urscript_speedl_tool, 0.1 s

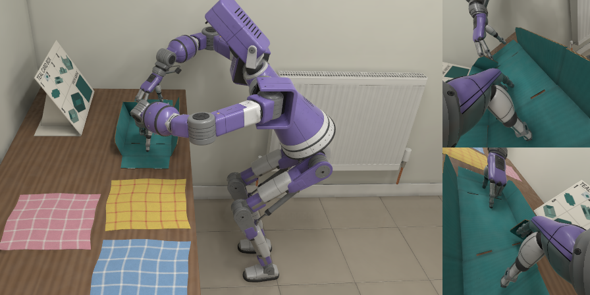R -258 995 1896, 0 100 0, -67 0 -74, 96, tips 15 -12 123, 22 105 124, 4 106 125, -13 107 121. L -243 1039 1653, -1 100 1, 9 1 -100, 73, tips 15 14 122, 15 -105 123, 6 -43 74, -10 -40 66. Base. Camera 1051, 3 54 84, 100 -6 0

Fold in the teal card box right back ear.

speedl(in_tool([0.000, 0.000, 0.000, 0.00, 0.00, 0.00]), a=5) # right
rq_move(0) # right
set_thumb([0.000, 0.000, 0.000]) # right
set_index([0.000, 0.000, 0.000]) # right
set_middle([0.000, 0.000, 0.000]) # right
set_ring([0.000, 0.000, 0.000]) # right
speedl(in_tool([0.000, 0.000, 0.000, 0.00, 0.00, 0.00]), a=5) # left
rq_move(100) # left
set_thumb([0.000, 0.000, 0.000]) # left
set_index([0.000, 0.000, 0.000]) # left
set_middle([0.000, 0.000, 0.000]) # left
set_ring([0.000, 0.000, 0.000]) # left
set_base([0.000, 0.000, 0.00])
